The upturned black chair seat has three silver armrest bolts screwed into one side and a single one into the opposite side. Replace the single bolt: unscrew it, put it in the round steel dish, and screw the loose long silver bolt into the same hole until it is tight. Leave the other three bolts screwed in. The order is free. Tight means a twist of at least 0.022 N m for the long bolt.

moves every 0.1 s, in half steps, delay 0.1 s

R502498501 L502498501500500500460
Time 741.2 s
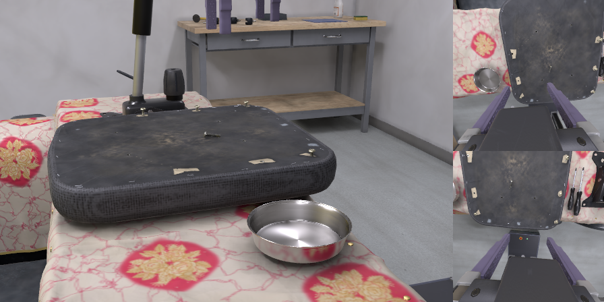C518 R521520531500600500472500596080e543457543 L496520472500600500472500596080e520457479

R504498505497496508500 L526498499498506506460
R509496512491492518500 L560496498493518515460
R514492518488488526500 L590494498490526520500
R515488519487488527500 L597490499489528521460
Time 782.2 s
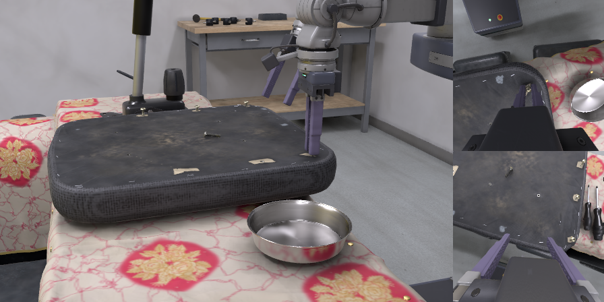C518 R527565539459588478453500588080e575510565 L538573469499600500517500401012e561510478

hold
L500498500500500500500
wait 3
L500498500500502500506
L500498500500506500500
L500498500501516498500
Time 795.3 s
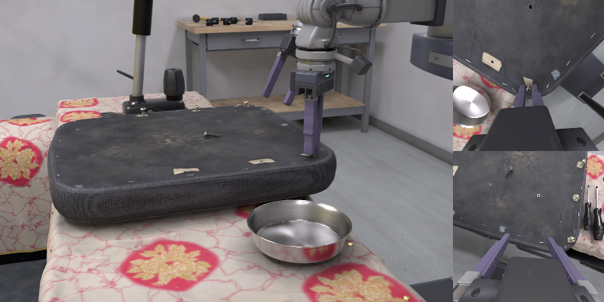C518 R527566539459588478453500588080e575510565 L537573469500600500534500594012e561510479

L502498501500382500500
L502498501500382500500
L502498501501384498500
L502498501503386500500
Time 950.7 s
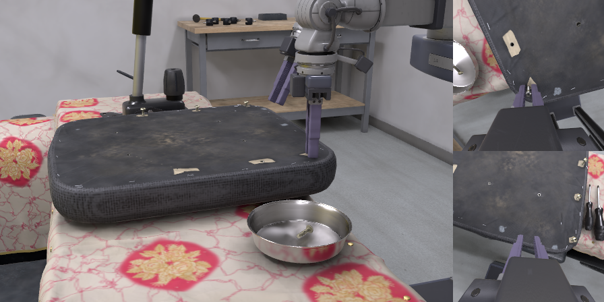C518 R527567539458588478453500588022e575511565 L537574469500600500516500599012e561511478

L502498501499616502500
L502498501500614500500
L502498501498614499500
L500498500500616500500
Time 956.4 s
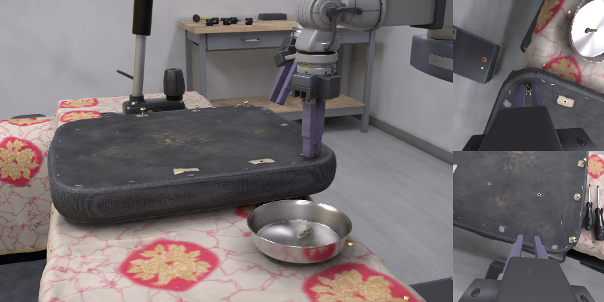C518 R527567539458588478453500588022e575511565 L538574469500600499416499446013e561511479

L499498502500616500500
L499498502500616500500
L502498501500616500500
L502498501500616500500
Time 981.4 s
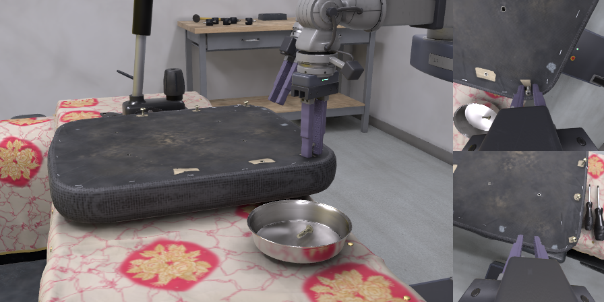C518 R527567539458588478453500588022e575511565 L538574469500600500561501579018e561511479

L502498501500384500500
L500498500500384500500
L500498500502384501500
L500498500502384501500
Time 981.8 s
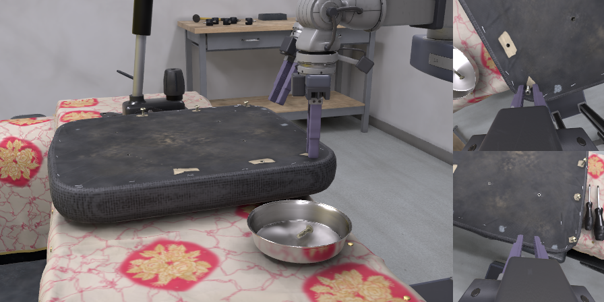C518 R527567539458588478453500588022e575511565 L538574469500600499482501598018e561511479

L500498500500384500500
L499498502500382500500
L500498503500384500500
L502498501502382501500
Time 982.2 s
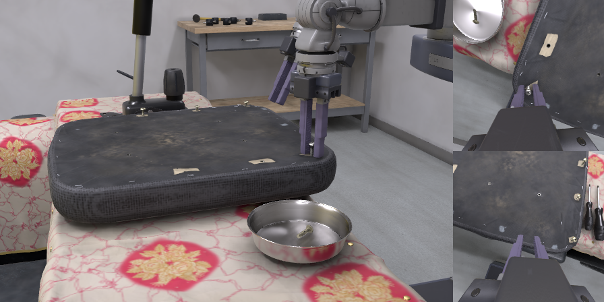C518 R527567539458588478453500588022e575511565 L538574469500600499415500553018e561511479

L500498500502384501500
L500498500500384500500
L500498500500384500500
L502498501500384500500
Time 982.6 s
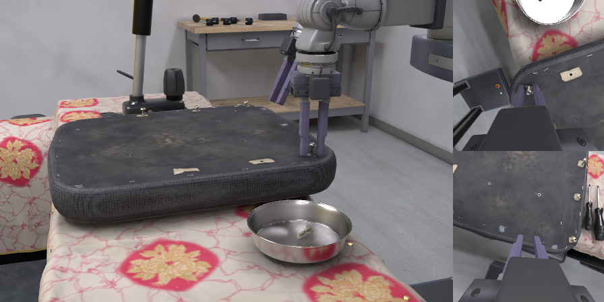C518 R527567539458588478453500588022e575511565 L538574469500600500404500473018e561511479

L500498500500384500500
L500498500500384500500
L500498500500384500500
L502498501500382500500
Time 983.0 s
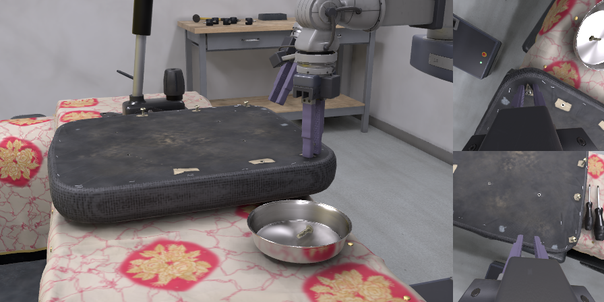C518 R527567539458588478453500588022e575511565 L538574469500600500455500411018e561511479

L502498501499390502500
L500498500499428502500
L500498500
hold
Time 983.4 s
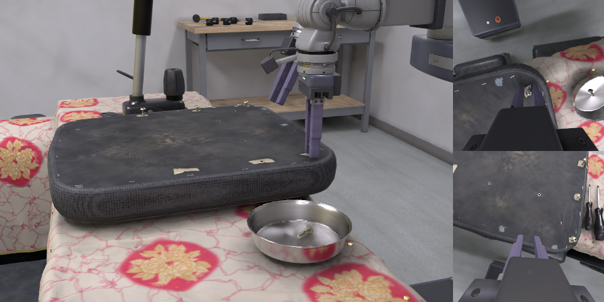C518 R527567539458588478453500588022e575511565 L538574469500600499516499401018e561511479

hold
L502498501500502500492
L502498501500512500500
L500498500500550500500
L500498500500590500500
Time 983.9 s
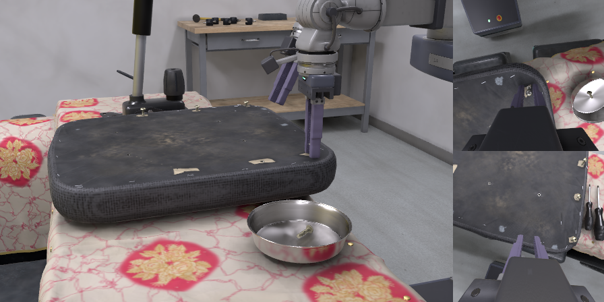C518 R527567539458588478453500588022e575511565 L538574469500600499509499400013e561511479

L499498502500612500500
L500498503500616500500
L500498503500616500497
L500498503500616500500
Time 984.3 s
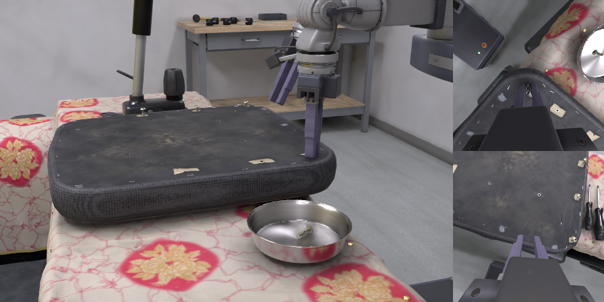C518 R527567539458588478453500588022e575511565 L538574469499600499437499423012e561511479

L500498503500618500500
L500498503500616500500
L500498503498618499500
L502498504498616499500
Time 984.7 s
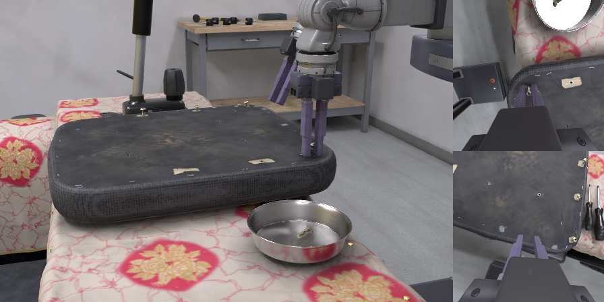C518 R527567539458588478453500588022e575511565 L538574469499600500400499495012e561511479

L502498504501616498500
L502498504501614498500
L503498502500618500500
L503498502500616500500
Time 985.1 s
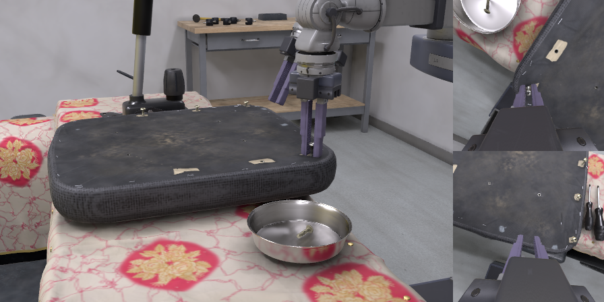C518 R527567539458588478453500588022e575511565 L537574469500600500429500571012e561511478

L503498502498616499500
L503498502498616499500
L503498502500616500500
L503498502500616500500
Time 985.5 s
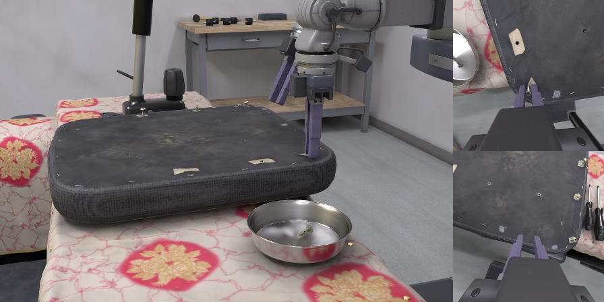C518 R527567539458588478453500588022e575511565 L537574469500600500505500600012e561511479

L503498502500616500500
L502498501498616499500
L502498501498616499500
L502498501500618500500
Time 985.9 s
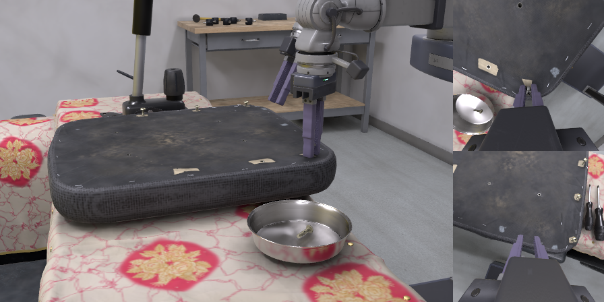C518 R527567539458588478453500588022e575511565 L537574469500600500577500564012e561511479

L502498501500618500500
L502498501500616500500
L502498501500616500500
L502498501500616500500
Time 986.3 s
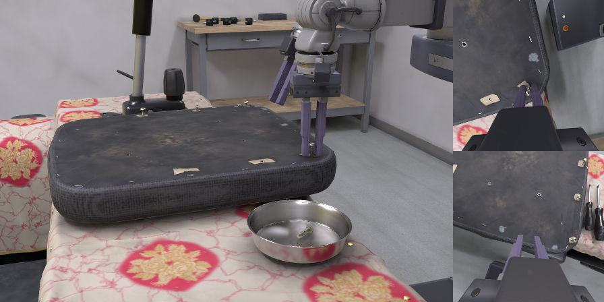C518 R527567539458588478453500588022e575511565 L538574469500600500599500486012e561511479

L502498501500616500500
L502498501499608502500
L502498501499572502500
L502498501500528500500
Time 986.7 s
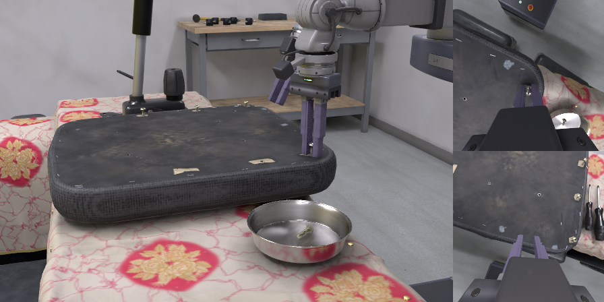C518 R527567539458588478453500588022e575511565 L538574469500600500560500420012e561511479

hold
hold
L502498501500498500506
L502498501500488500500
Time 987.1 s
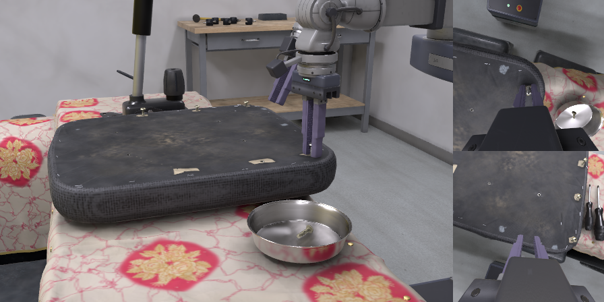C518 R527567539458588478453500588022e575511565 L538574469500600500556500417012e561511479

L502498501500450500500
L500498500500410500500
L500498500500390500500
L500498500500384500500
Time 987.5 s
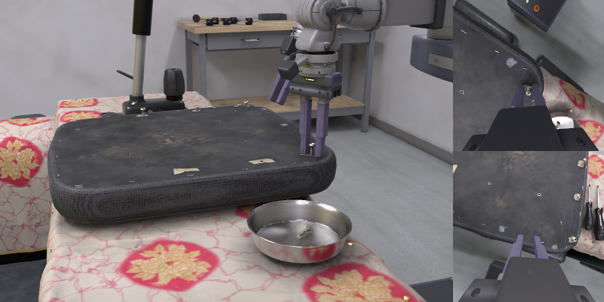C518 R527567539458588478453500588022e575511565 L538574469500600500591500457018e561511479

L500498500500384500500
L499498502500384500500
L499498502500384500500
L502498501500384500500
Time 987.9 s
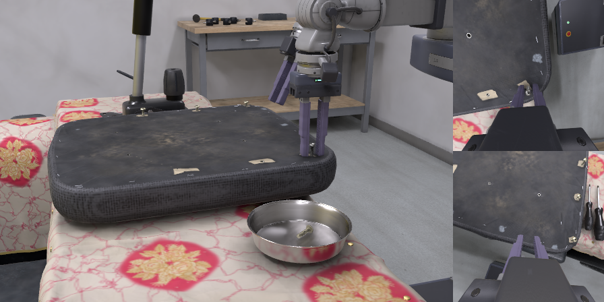C518 R527567539458588478453500588022e575511565 L538574469500600500592500538018e561511479

L502498501500384500500
L500498500500384500500
L500498500500384500500
L500498500500384500500
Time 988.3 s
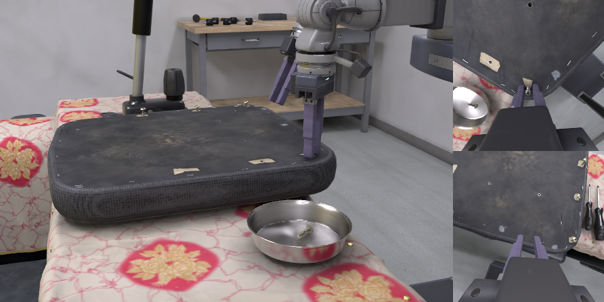C518 R527567539458588478453500588022e575511565 L538574469500600500534500594018e561511479

L502498501500384500500
L500498500500384500500
L500498500500382500500
L500498500500384500500
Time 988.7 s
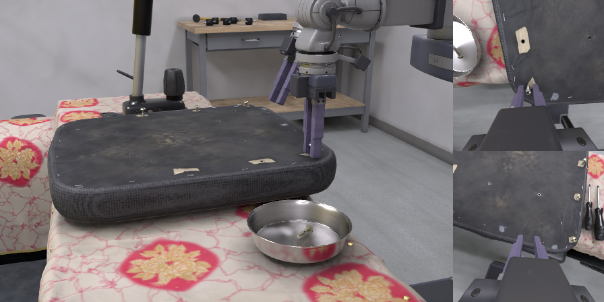C518 R527567539458588478453500588022e575511565 L538574469500600500453500588018e561511479

L502498501500384500500
L502498501500384500500
L502498501500382500500
L500498500502382501500
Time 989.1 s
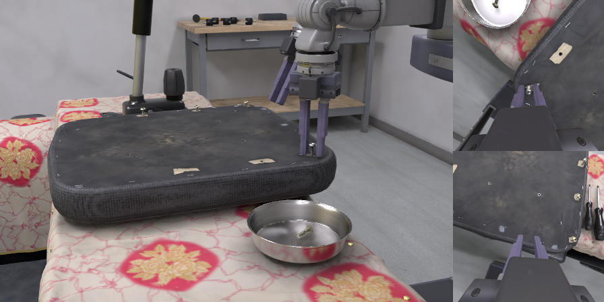C518 R527567539458588478453500588022e575511565 L538574469500600500403500525018e561511479

L500498500502384501500
L500498500500386500500
L500498500500384500500
L499498502500384500500
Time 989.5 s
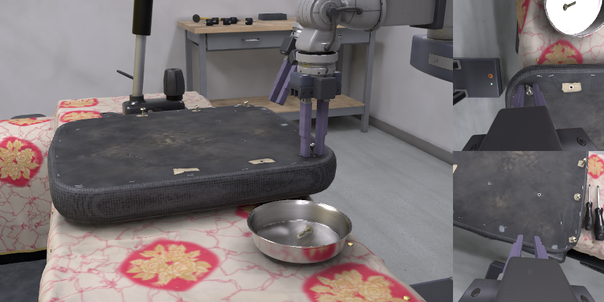C518 R527567539458588478453500588022e575511565 L538574469500600500416500445018e561511478

L502498501500384500500
L502498501500384500500
L502498501500384500500
L500498500500390500500
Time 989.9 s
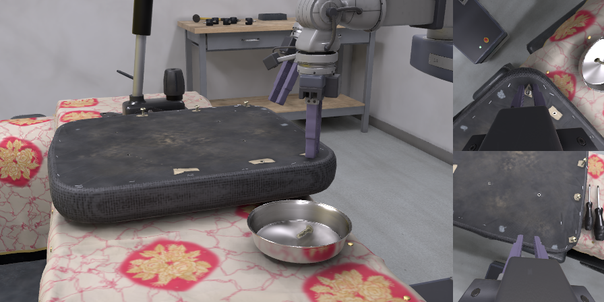C518 R527567539458588478453500588022e575511565 L538574469500600500484500401018e561511479

L500498500500428500500
hold
hold
hold
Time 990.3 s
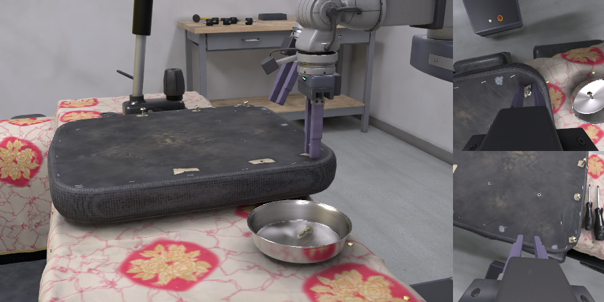C518 R527567539458588478453500588022e575511565 L538574469500600500516500401018e561511478

L500498500500502500492
L500498500500512500500
L502498501500550500500
L502498501499590502500
L500498503499612502500
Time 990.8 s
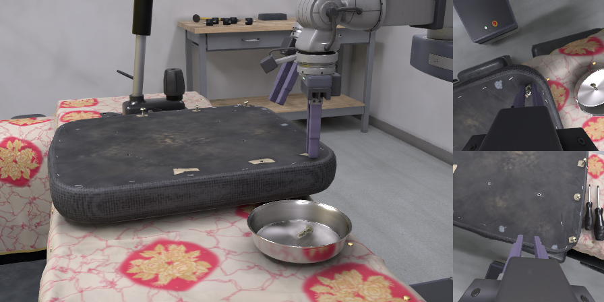C518 R527567539458588478453500588022e575511565 L538574469500600500483500402013e561511478

L500498503500616500500
L500498503498616499497
L500498503500616500497
L500498503500616500497
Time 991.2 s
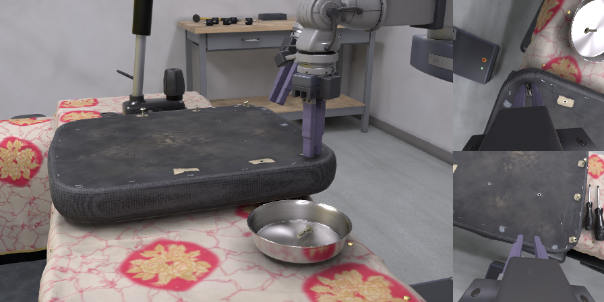C518 R527567539458588478453500588022e575511565 L538574469499600500415499447012e561511479

L500498503501616498497
L500498503498618499500
L502498501500614500500
L502498501500616500500
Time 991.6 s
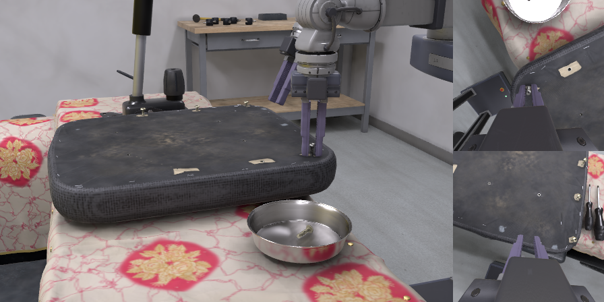C518 R527567539458588478453500588022e575511565 L538574469500600500404500527012e561511479

L502498501500616500500
L502498501498616499500
L502498501498614499500
L502498501500616500500
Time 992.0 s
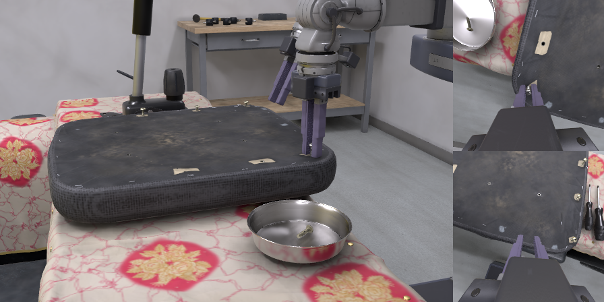C518 R527567539458588478453500588022e575511565 L538574469500600500454500589012e561511479

L502498501500618500500
L502498501500618500500
L502498501500616500500
L502498501500616500500
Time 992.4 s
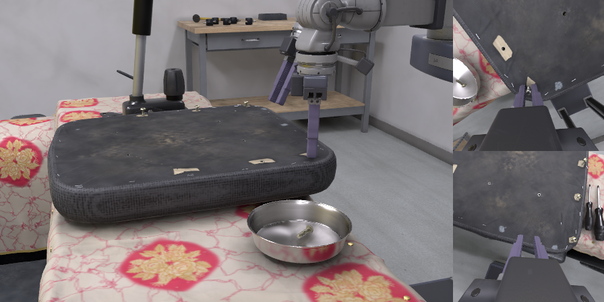C518 R527567539458588478453500588022e575511565 L538574469500600500536500593012e561511478

L500498503500614500500
L500498503497616500500
L502498501499618502500
L502498501500618500500
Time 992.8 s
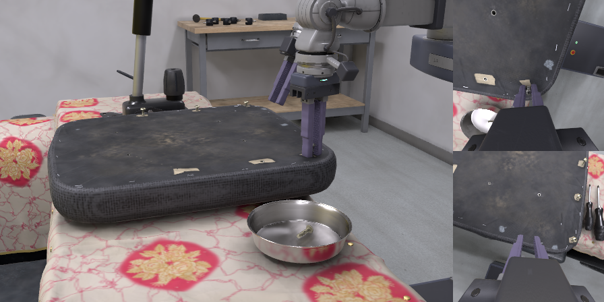C518 R527567539458588478453500588022e575511565 L538574469500600500593501537012e561511479

L502498501500616500500
L502498501500616500500
L502498501500616500500
L502498501500618500500
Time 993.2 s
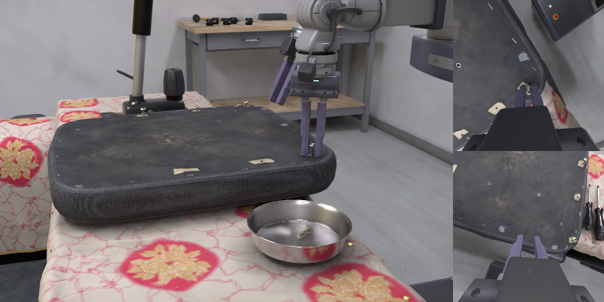C518 R527567539458588478453500588022e575511565 L538574469500600500590500456012e561511478

L502498501499610502500
L502498501499568502500
L502498501500528500500
hold
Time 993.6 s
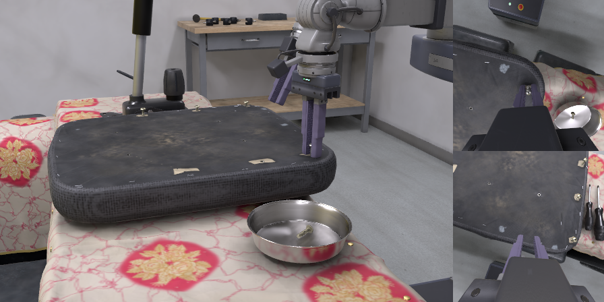C518 R527567539458588478453500588022e575511565 L537574469500600500556500417012e561511479

hold
L502498501500496500506
L502498501500488500500
L502498501500450500500
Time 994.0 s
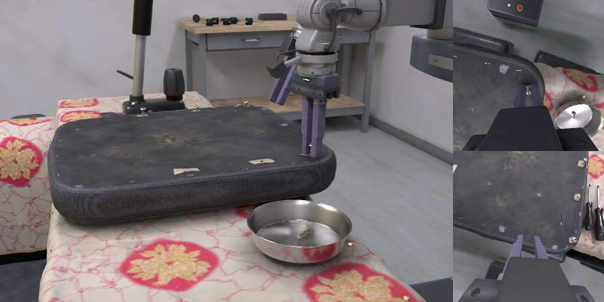C518 R527567539458588478453500588022e575511565 L538574469500600500558500419016e561511478

L502498501500410500500
L499498502500388500500
L499498502500384500500
L500498500500384500500
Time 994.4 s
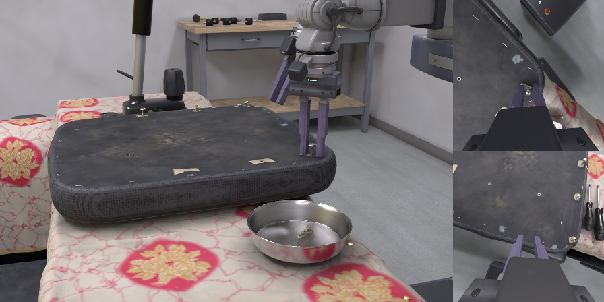C518 R527567539458588478453500588022e575511565 L538574469500600500597500477018e561511479

L502498501500382500500
L502498501500382500500
L500498500500384500500
L500498500500384500500
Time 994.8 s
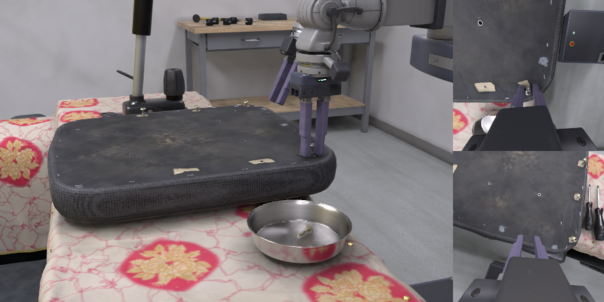C518 R527567539458588478453500588022e575511565 L538574469500600500582500557018e561511479

L500498500500384500500
L502498501500384500500
L500498500500384500500
L500498500500384500500
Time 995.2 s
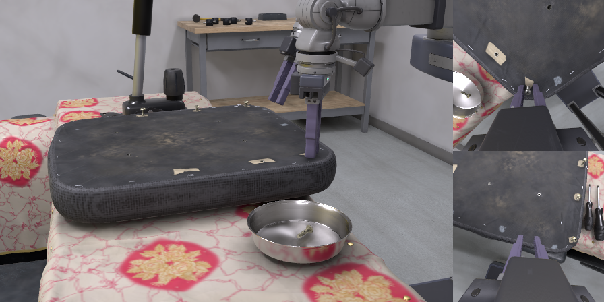C518 R527567539458588478453500588022e575511565 L538574469500600500513500599018e561511479

L500498500500384500500
L502498501502384501500
L502498501502384501500
L500498500500384500500
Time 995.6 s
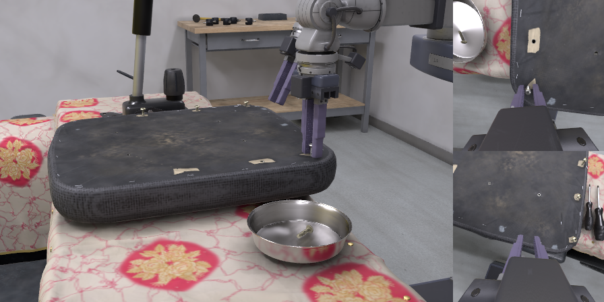C518 R527567539458588478453500588022e575511565 L538574469500600500435500576018e561511479

L500498500500384500500
L500498500500384500500
L502498501500384500500
L500498500500382500500
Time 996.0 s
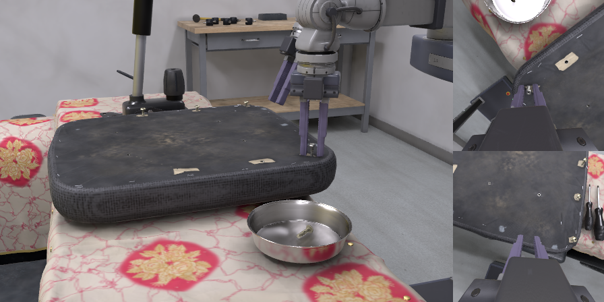C518 R527567539458588478453500588022e575511565 L538574469500600500400500503018e561511479

L500498500502384501500
L500498500502384501500
L502498501500384500500
L500498503500384500500
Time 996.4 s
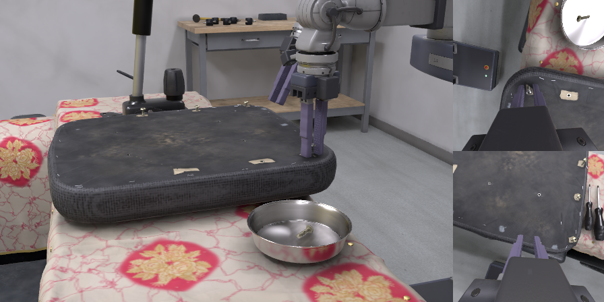C518 R527567539458588478453500588022e575511565 L538574469500600500430500428018e561511478

L499498502500384500500
L500498500500384500500
L500498500500392500500
L502498501500430500500
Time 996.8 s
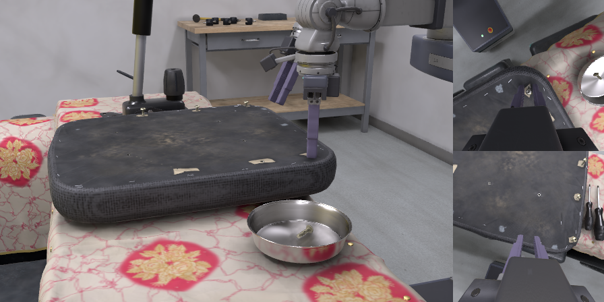C518 R527567539458588478453500588022e575511565 L538574469500600500504500400018e561511478

L502498501500472500500
hold
L500498500
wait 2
L500498500
